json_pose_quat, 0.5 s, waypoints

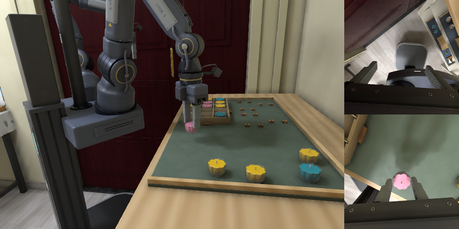R 154 -475 925, -1 0 -100, -22 -98 0, 43. L 307 162 1097, 0 0 -100, 0 -100 0, 110. Base. Camera -286 -938 1166, 59 74 -32, 77 -63 -5
{"right": {"position": [0.154, -0.475, 0.925], "rotation": [0.002, 0.994, -0.111, -0.003], "gripper": 0.043}, "left": {"position": [0.307, 0.162, 1.097], "rotation": [0.001, -1.000, 0.000, 0.001], "gripper": 0.110}, "base": [0.000, 0.000, 0.000]}

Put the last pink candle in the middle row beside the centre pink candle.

{"right": {"position": [0.323, -0.371, 0.932], "rotation": [0.001, 0.998, -0.055, 0.001], "gripper": 0.033}, "left": {"position": [0.307, 0.163, 1.097], "rotation": [0.000, -1.000, 0.000, 0.000]}}
